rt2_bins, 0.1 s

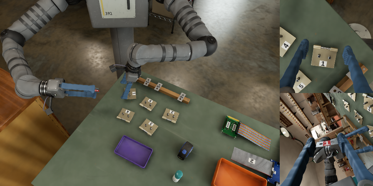R 561 -99 205, 2 99 -14, -28 -13 -95, 54. L 435 21 52, 2 -31 -95, -100 -5 0, 84. Camera 1015 89 826, -58 1 -81, 3 100 0

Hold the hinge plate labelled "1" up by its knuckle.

0 128 128 128 127 114 125 157 128 128 123 128 127 127 82
